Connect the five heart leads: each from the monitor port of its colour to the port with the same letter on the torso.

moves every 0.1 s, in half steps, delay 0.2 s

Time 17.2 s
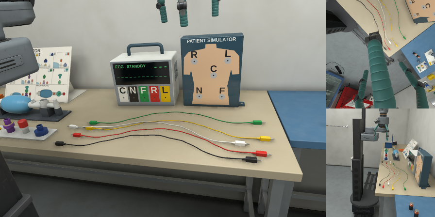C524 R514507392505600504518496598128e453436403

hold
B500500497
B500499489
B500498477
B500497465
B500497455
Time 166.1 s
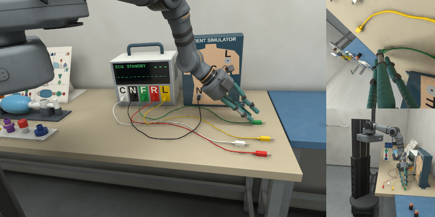C524 R572594434571570490431572508026e501489422

R504510501502500500474
R502508500
R502508498
hold
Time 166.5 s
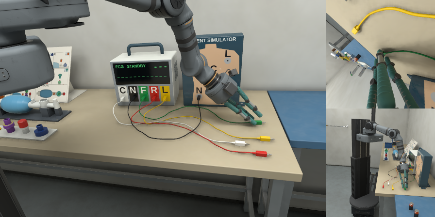C524 R574598434571570491431572509020e502494421

hold
hold
hold
hold
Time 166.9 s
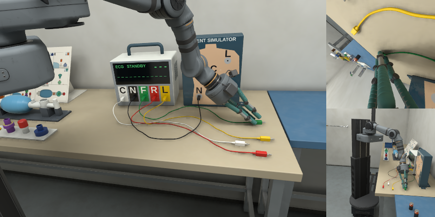C524 R574598434571570491431572509016e502494421

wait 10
R500502500
hold
hold
hold
hold
hold
hold
hold
R493472503
R489444506500498500500
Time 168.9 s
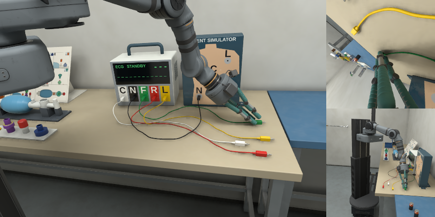C524 R574598434571570491431572509015e502494421

R477438515500488500500
R469452519498476502500
R470470522499468504500
R477484521499464506500
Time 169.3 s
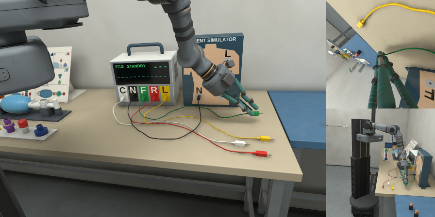C524 R569587437571570497430571502015e500482420

R477492517499462508500
R477494517498462510500e498480449
R475496516498462510500
R477494519498460510500
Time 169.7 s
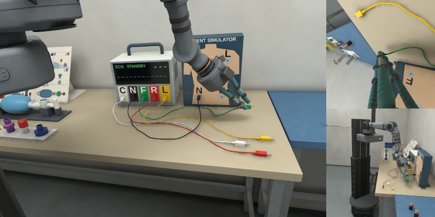C524 R565585440567573512428568485015e499477414

R475496518499460508500
R477498519499460506500
R477498521499460504500
R479498521502460502500
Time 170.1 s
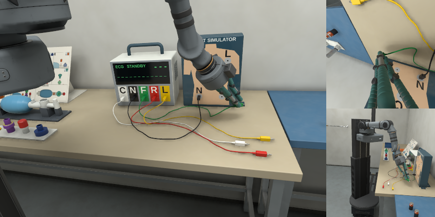C524 R559584444557577529432563464015e499474404

R479498521504460499500
R480500521505460497500e505516466
R482502524505460495500
R484504528507460495500
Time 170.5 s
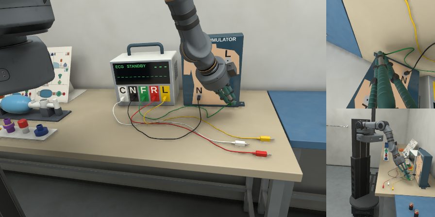C524 R555584448546577544445564446015e497476394

R485508528509462495500
R488508526509462495500
R492508527509460497500
R494510527506462499500
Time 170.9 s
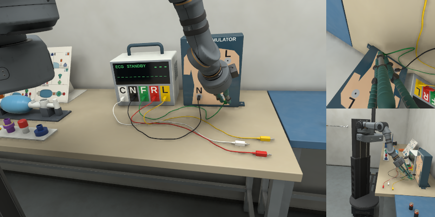C524 R551585453534573559464568437015e503478391

R498512528504468499500
R500512524502476498500
R502506514500486498500
hold
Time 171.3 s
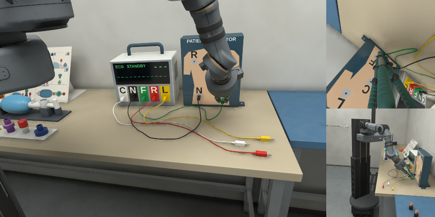C524 R550587459518570569482572433015e511483392

R500500500
hold
R500500500
hold
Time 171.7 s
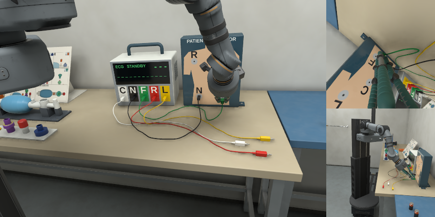C524 R550588460516570570485572432015e513485392

hold
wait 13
R499500504
R499500508498498502500
R498498510
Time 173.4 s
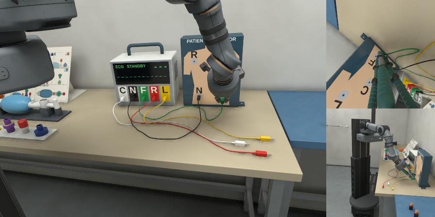C524 R551588460516570570485572432015e512485392

R500498512
R502500510
R502500510
R502500510
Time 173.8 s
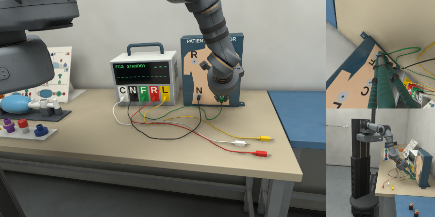C524 R550587463515571569485571431015e513485394

R502500510
R502500512
R502500514502500498500
R502498514
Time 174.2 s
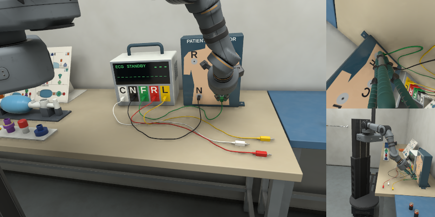C524 R551587465515571569485571431015e513485396

R500498514
R499498518502498498500
R499498522
R500496524504496499500
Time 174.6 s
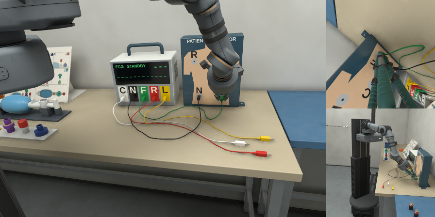C524 R551587466515571569485571431015e512486397

R498496526
R498496528
R497496532507496497500
R498496536
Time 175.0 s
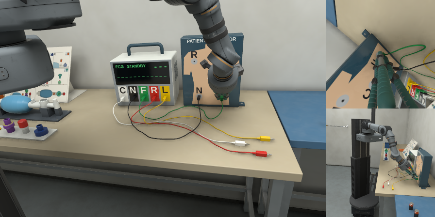C524 R552587467515570569485571431015e513486398

R498496540
R501504504500500500500
hold
hold
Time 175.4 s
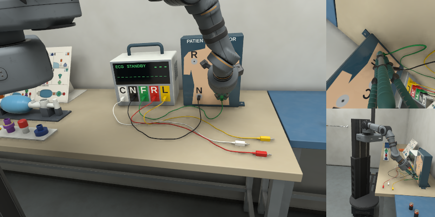C524 R552587467515570569485571431015e513487399

hold
hold
hold
R498502502
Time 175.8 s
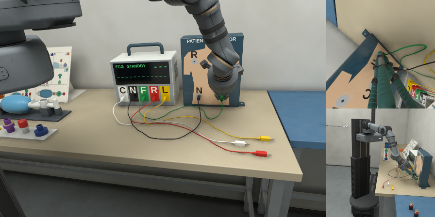C524 R552587467515570570485571431015e513486398

R498502498
hold
hold
hold
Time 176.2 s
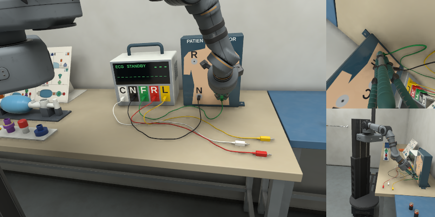C524 R552587467515570570485572432015e513486398

hold
hold
R498502498
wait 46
R498502498498500500511
hold
hold
hold
